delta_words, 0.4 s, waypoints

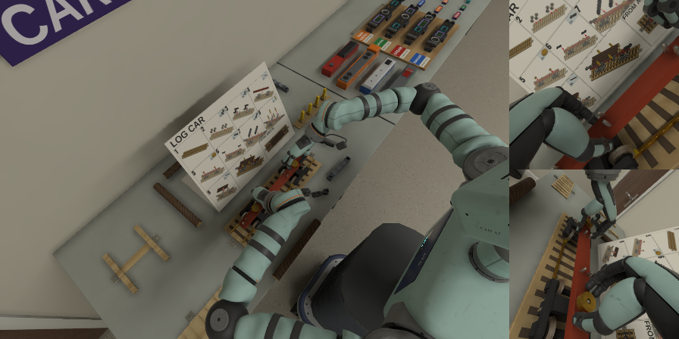R 100 777 462, -8 100 -3, -90 -8 -42, 32, tips 13 17 104, 21 61 105, 5 61 105. L -12 795 331, -6 100 4, 76 7 -65, 10, tips 13 -23 104, 13 -53 105, 5 -38 53. Base. Camera 1711, -4 87 49, 100 4 0

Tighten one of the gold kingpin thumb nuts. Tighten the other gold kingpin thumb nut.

R down 2 away 2 ccw 23 tipright 1 close 14t499505500i499492500m500494500 L down 3 tipaway 0 close 10t503471488i505527487m500500501 B500500500
